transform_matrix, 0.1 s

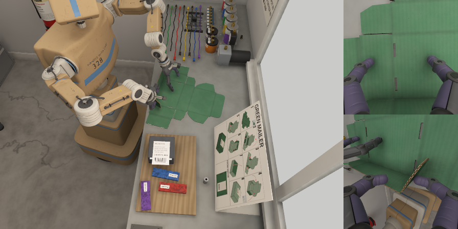R 437 -91 56, 5 57 -82, 4 -82 -57, 43, tips 0 -30 130, 0 30 131. L 491 78 18, 40 1 -92, 1 -100 0, 101, tips 0 58 145, 0 -59 146. Base. Camera 738 -817 1101, -15 52 -84, 95 30 2
right matrix: 0.998 0.042 0.049 0.437 0.007 -0.819 0.573 -0.091 0.064 -0.572 -0.818 0.056; gripper: 0.043; thumb: 0.000 -0.030 0.130; index: 0.000 0.030 0.131
left matrix: 0.916 0.013 0.402 0.491 0.011 -1.000 0.007 0.078 0.402 -0.002 -0.916 0.018; gripper: 0.101; thumb: 0.000 0.058 0.145; index: 0.000 -0.059 0.146
base: 0.000 0.000 0.000

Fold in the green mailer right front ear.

right matrix: 1.000 0.011 0.005 0.444 0.007 -0.818 0.575 -0.063 0.010 -0.575 -0.818 0.052; gripper: 0.042; thumb: 0.000 -0.030 0.131; index: 0.000 0.028 0.130
left matrix: 0.922 0.008 0.388 0.490 0.003 -1.000 0.016 0.080 0.388 -0.014 -0.922 0.005; gripper: 0.098; thumb: 0.000 0.057 0.146; index: 0.000 -0.056 0.146
